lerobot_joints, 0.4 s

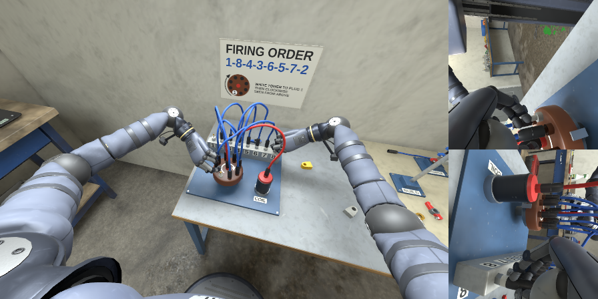R joints 54 16 -34 52 88 -82 -138, 661 -76 116, 53 48 -70, -70 71 -5, 5, tips 9 33 124, 28 50 124, 6 57 125, -10 43 56, -22 42 51. L joints 52 46 -58 86 120 -84 -145, 491 143 139, 28 -66 -70, 93 38 2, 27, tips 16 -25 124, 24 -68 125, 6 -68 125, -10 -40 63, -22 -39 59. Torso joints 707. Base. Camera 125 19 637, 65 16 -74, 24 -97 0
{"right_j1.pos": 53.6, "right_j2.pos": 15.9, "right_j3.pos": -34.1, "right_j4.pos": 52.3, "right_j5.pos": 88.3, "right_j6.pos": -81.6, "right_j7.pos": -137.5, "right_grip.pos": 6, "right_thumb_x.pos": 8.7, "right_thumb_y.pos": 33.0, "right_thumb_z.pos": 123.9, "right_index_x.pos": 27.6, "right_index_y.pos": 50.3, "right_index_z.pos": 123.8, "right_middle_x.pos": 6.1, "right_middle_y.pos": 56.6, "right_middle_z.pos": 124.9, "right_ring_x.pos": -10.3, "right_ring_y.pos": 43.0, "right_ring_z.pos": 56.2, "right_little_x.pos": -21.7, "right_little_y.pos": 42.1, "right_little_z.pos": 50.8, "left_j1.pos": 52.1, "left_j2.pos": 46.3, "left_j3.pos": -57.6, "left_j4.pos": 86.2, "left_j5.pos": 120.0, "left_j6.pos": -83.6, "left_j7.pos": -144.7, "left_grip.pos": 28, "left_thumb_x.pos": 16.3, "left_thumb_y.pos": -25.5, "left_thumb_z.pos": 124.4, "left_index_x.pos": 23.7, "left_index_y.pos": -67.6, "left_index_z.pos": 125.5, "left_middle_x.pos": 6.3, "left_middle_y.pos": -67.7, "left_middle_z.pos": 125.1, "left_ring_x.pos": -9.8, "left_ring_y.pos": -40.5, "left_ring_z.pos": 63.5, "left_little_x.pos": -21.7, "left_little_y.pos": -39.3, "left_little_z.pos": 58.8, "t1.pos": 707.1, "forward.pos": 0.0, "left.pos": 0.0, "turn_left.pos": 0.0}

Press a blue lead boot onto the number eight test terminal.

{"right_j1.pos": 53.9, "right_j2.pos": 15.4, "right_j3.pos": -34.4, "right_j4.pos": 51.0, "right_j5.pos": 88.0, "right_j6.pos": -81.4, "right_j7.pos": -138.2, "right_grip.pos": 0, "right_thumb_x.pos": 19.7, "right_thumb_y.pos": 75.2, "right_thumb_z.pos": 102.6, "right_index_x.pos": 19.0, "right_index_y.pos": 35.7, "right_index_z.pos": 116.2, "right_middle_x.pos": 4.5, "right_middle_y.pos": 36.8, "right_middle_z.pos": 113.8, "right_ring_x.pos": -10.7, "right_ring_y.pos": 42.4, "right_ring_z.pos": 56.0, "right_little_x.pos": -21.4, "right_little_y.pos": 42.1, "right_little_z.pos": 50.7, "left_j1.pos": 52.4, "left_j2.pos": 45.9, "left_j3.pos": -57.3, "left_j4.pos": 85.1, "left_j5.pos": 120.8, "left_j6.pos": -84.5, "left_j7.pos": -144.6, "left_grip.pos": 27, "left_thumb_x.pos": 15.4, "left_thumb_y.pos": -26.1, "left_thumb_z.pos": 124.4, "left_index_x.pos": 23.3, "left_index_y.pos": -66.8, "left_index_z.pos": 125.6, "left_middle_x.pos": 6.6, "left_middle_y.pos": -67.6, "left_middle_z.pos": 125.0, "left_ring_x.pos": -9.8, "left_ring_y.pos": -40.5, "left_ring_z.pos": 65.7, "left_little_x.pos": -21.5, "left_little_y.pos": -39.3, "left_little_z.pos": 59.1, "t1.pos": 706.9, "forward.pos": -0.1, "left.pos": 0.0, "turn_left.pos": 0.0}
